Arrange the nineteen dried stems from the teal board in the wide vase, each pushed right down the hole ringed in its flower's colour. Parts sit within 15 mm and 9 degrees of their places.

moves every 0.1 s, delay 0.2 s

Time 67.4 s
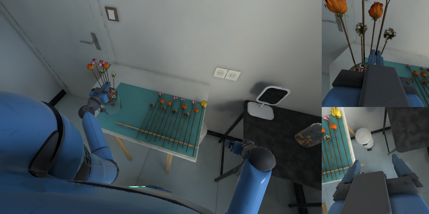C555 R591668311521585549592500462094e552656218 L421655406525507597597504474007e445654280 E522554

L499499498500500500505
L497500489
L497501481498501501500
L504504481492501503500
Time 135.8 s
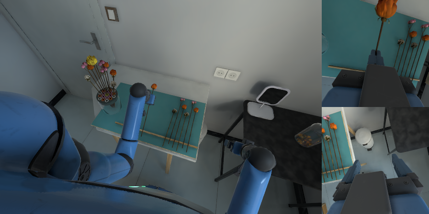C555 R591668311520585549592500462094e552656218 L482670381516589543596496472004e459653287 E522554

L460465499515498494500
L459465500515498494500
L459465500516498495500
L459466501516498495500
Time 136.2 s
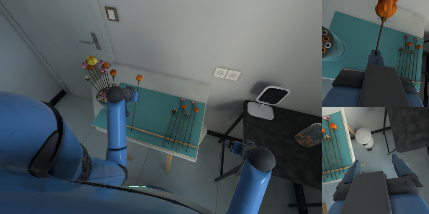C555 R591668311520585549592500462094e552656218 L464654381522574563596494474004e454655278 E522554

L458467502515498494500
L457467502515498494500
L457468503515498495500
L456470505515497495500
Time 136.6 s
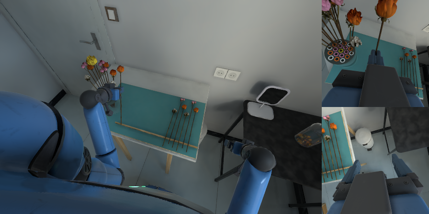C555 R591668311520585549592500462094e552656218 L445639381526555579596491474004e451655274 E522554

L456471507514497494500
L455472508514498494500
L453475509515498495500
L453478512516498495500
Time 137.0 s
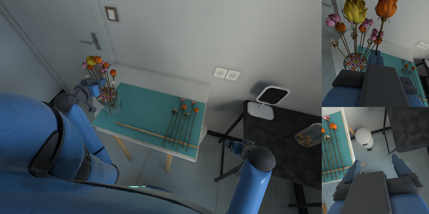C555 R591668311520585549592500462094e552656218 L426626384527534590596488475004e446654277 E522554

L453482515516498494500
L454487518515498494500
L463495519514497495500
L475503519511497496500
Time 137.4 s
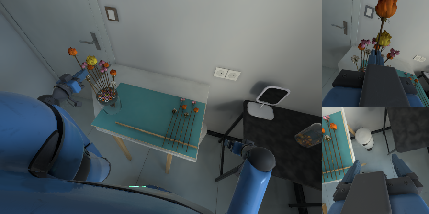C555 R591668311520585549592500462094e552656218 L405617390527509596596486474004e437652282 E522554

L488508514507498497500
L498509507504500499500
L502506502501500500500
L501502500
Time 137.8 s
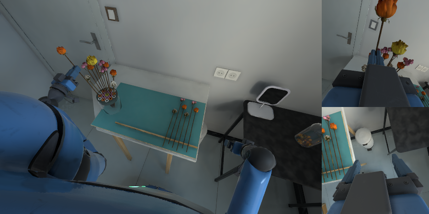C555 R591668311521585549592500462094e552656217 L395618397524493597596484475004e432650286 E522554

hold
hold
L501505501
L503510501501501500500
L503512500
